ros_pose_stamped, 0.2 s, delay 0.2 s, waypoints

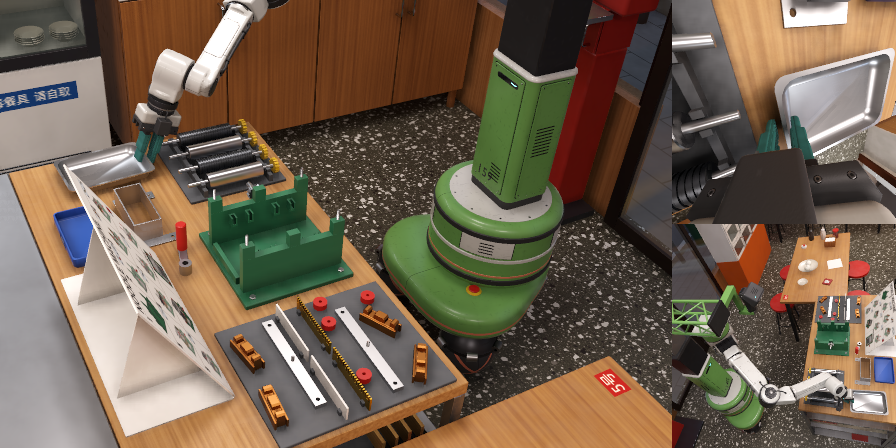R 989 -81 843, 37 3 -93, 93 6 37, 20. Base. Camera 1424 1561 1953, -40 -68 -61, -88 46 6
pose: {position: {x: 0.9892, y: -0.0808, z: 0.8432}, orientation: {x: 0.673, y: 0.715, z: 0.139, w: 0.128}}
gripper: {position: 0.0203}
base: {forward: 0.0000, left: 0.0000, turn_left: 0.000}

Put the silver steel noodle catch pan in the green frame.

pose: {position: {x: 0.9918, y: -0.0806, z: 0.8378}, orientation: {x: 0.673, y: 0.714, z: 0.140, w: 0.131}}
gripper: {position: 0.0003}
base: {forward: -0.0001, left: -0.0005, turn_left: 0.000}
